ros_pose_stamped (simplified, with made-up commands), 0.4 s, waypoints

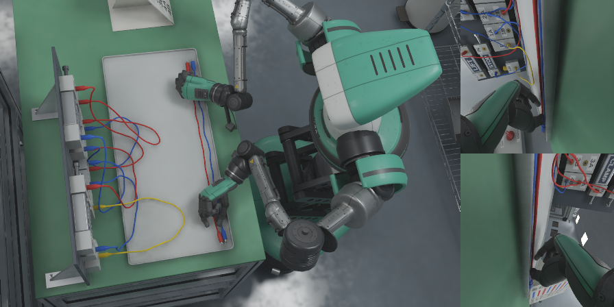R 479 -247 13, 9 -84 -53, 100 7 4, 9, tips 13 30 124, 15 63 125, 6 44 74, -10 40 66, -22 40 59. L 482 206 14, 9 84 -53, -100 9 -3, 8, tips 14 -31 124, 16 -63 126, 6 -43 74, -10 -41 66, -21 -39 59. Base. Camera 720 570 1592, -19 -33 -93, -97 20 13
right_pose: {position: {x: 0.4793, y: -0.2472, z: 0.0134}, orientation: {x: 0.603, y: 0.634, z: -0.315, w: 0.368}}
right_gripper: {position: 0.0087}
right_thumb: {thumb_x: 0.0128, thumb_y: 0.0298, thumb_z: 0.1239}
right_index: {index_x: 0.0152, index_y: 0.0631, index_z: 0.1248}
right_middle: {middle_x: 0.0064, middle_y: 0.0439, middle_z: 0.0742}
right_ring: {ring_x: -0.0097, ring_y: 0.0402, ring_z: 0.0660}
right_little: {little_x: -0.0216, little_y: 0.0396, little_z: 0.0591}
left_pose: {position: {x: 0.4821, y: 0.2061, z: 0.0143}, orientation: {x: -0.596, y: 0.639, z: 0.317, w: 0.368}}
left_gripper: {position: 0.0079}
left_thumb: {thumb_x: 0.0139, thumb_y: -0.0306, thumb_z: 0.1239}
left_index: {index_x: 0.0156, index_y: -0.0634, index_z: 0.1255}
left_middle: {middle_x: 0.0063, middle_y: -0.0435, middle_z: 0.0741}
left_ring: {ring_x: -0.0097, ring_y: -0.0407, ring_z: 0.0659}
left_little: {little_x: -0.0212, little_y: -0.0391, little_z: 0.0595}
base: {forward: 0.0000, left: 0.0000, turn_left: 0.000}

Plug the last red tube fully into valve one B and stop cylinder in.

right_pose: {position: {x: 0.4818, y: -0.2709, z: 0.0126}, orientation: {x: 0.603, y: 0.635, z: -0.315, w: 0.366}}
right_gripper: {position: 0.0000}
right_thumb: {thumb_x: 0.0160, thumb_y: 0.0411, thumb_z: 0.1212}
right_index: {index_x: 0.0168, index_y: 0.0528, index_z: 0.1223}
right_middle: {middle_x: 0.0064, middle_y: 0.0439, middle_z: 0.0712}
right_ring: {ring_x: -0.0097, ring_y: 0.0402, ring_z: 0.0630}
right_little: {little_x: -0.0206, little_y: 0.0396, little_z: 0.0571}
left_pose: {position: {x: 0.4837, y: 0.2382, z: 0.0149}, orientation: {x: -0.596, y: 0.640, z: 0.316, w: 0.367}}
left_gripper: {position: 0.0089}
left_thumb: {thumb_x: 0.0155, thumb_y: -0.0296, thumb_z: 0.1250}
left_index: {index_x: 0.0151, index_y: -0.0635, index_z: 0.1257}
left_middle: {middle_x: 0.0063, middle_y: -0.0433, middle_z: 0.0740}
left_ring: {ring_x: -0.0099, ring_y: -0.0408, ring_z: 0.0653}
left_little: {little_x: -0.0207, little_y: -0.0396, little_z: 0.0595}
base: {forward: 0.0002, left: 0.0000, turn_left: 0.000}
